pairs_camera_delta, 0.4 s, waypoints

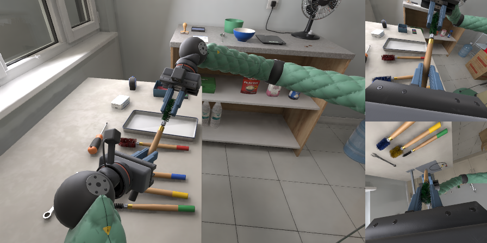R -38 -32 565, -34 89 -30, 93 26 -27, 20. L -85 85 516, 34 -19 92, 92 26 -28, 17. Camera 577, 4 -81 -59

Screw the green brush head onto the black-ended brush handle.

R: position x=+0 y=+1 z=+0 rotation rx=-18.2 ry=+46.7 rz=-15.9 grip=-6 | L: position x=+0 y=+0 z=+0 rotation rx=+0.3 ry=+0.1 rz=-0.1 grip=-16
